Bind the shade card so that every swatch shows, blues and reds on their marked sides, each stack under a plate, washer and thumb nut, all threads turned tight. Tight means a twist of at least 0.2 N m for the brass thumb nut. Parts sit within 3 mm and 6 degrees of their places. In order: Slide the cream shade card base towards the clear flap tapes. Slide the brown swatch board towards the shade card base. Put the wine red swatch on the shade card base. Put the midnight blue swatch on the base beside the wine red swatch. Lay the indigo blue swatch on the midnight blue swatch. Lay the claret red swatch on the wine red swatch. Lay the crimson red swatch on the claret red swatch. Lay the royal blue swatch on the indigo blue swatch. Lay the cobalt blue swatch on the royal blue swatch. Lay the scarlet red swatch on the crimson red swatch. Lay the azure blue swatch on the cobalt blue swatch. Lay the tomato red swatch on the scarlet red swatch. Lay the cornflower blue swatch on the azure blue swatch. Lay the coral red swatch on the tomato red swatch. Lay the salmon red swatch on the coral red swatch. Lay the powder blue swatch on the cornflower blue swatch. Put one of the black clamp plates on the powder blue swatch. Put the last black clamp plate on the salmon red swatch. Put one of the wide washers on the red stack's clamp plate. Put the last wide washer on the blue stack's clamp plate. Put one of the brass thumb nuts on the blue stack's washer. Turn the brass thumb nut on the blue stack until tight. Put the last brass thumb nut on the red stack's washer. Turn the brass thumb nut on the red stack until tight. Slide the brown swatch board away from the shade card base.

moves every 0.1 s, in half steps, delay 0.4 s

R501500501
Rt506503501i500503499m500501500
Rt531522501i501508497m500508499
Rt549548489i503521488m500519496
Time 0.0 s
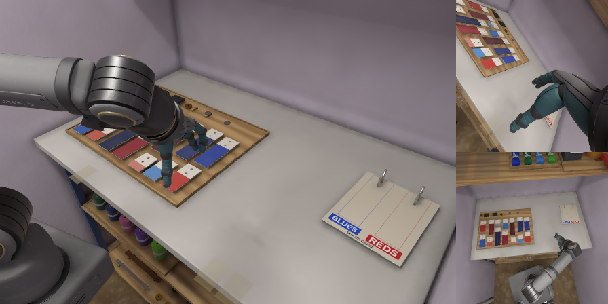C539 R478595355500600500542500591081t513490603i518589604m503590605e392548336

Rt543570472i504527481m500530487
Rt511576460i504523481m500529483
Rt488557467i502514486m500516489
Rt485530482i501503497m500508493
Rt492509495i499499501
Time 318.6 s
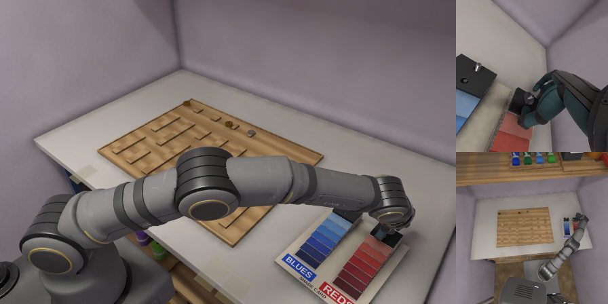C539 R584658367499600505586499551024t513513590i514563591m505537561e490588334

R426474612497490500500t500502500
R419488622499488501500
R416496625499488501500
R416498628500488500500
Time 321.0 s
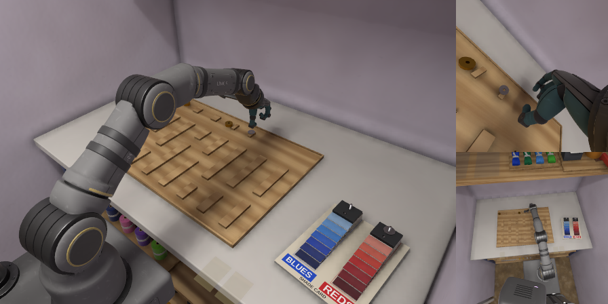C539 R516650467500600500566500575021t514516590i514563591m505537562e459582383

hold
hold
R501500499
hold
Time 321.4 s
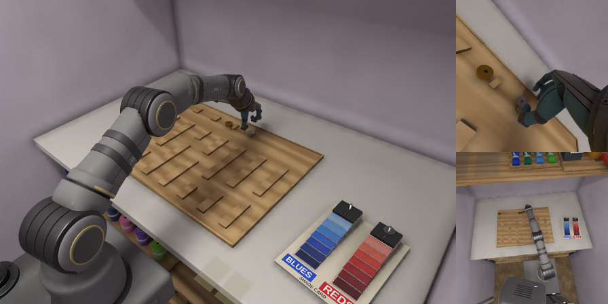C539 R512658474500600499564500577021t514516590i514563591m505537562e458589388

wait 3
R501498499
hold
hold
R501498499
hold
hold
R504508499
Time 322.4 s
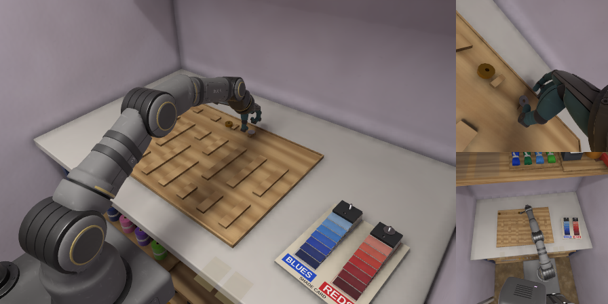C539 R512659474500600500564500577021t514516590i514563591m505537562e459590388

R506518500
R506526500
R503528500
R501524499
R501518499
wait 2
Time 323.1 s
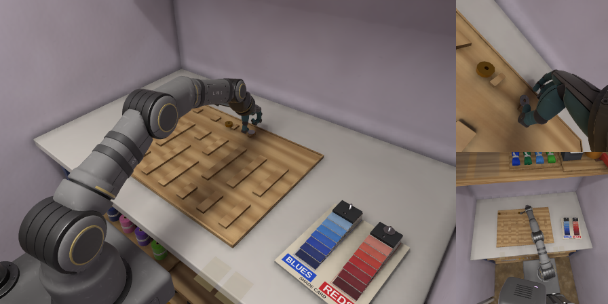C539 R512661474500600500564500577021t514516590i514563591m505537562e459591388

hold
hold
Rt500502500i500498500
Rt500504500i500495500
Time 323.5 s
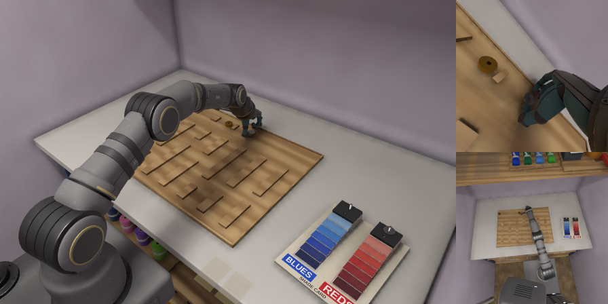C539 R513664474500600500564500577021t514516590i514563591m505537562e459593389

hold
Rt501504500i501495500
Ri501496500
Ri500496500
Rt500502500i500496500
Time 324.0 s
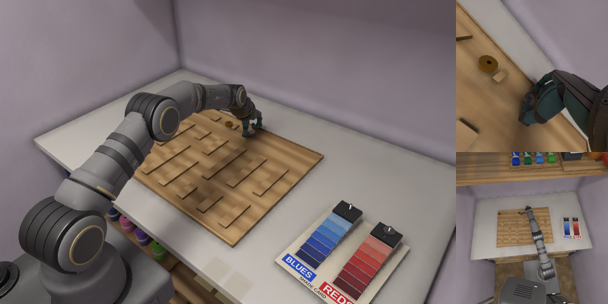C539 R513664474500600500564500577017t514518590i514560591m505537562e459593389

Rt500503500i500496500
Rt500500501i500500501
Rt500501499i500498499m500500499
Rt500502498i501497498m500500497
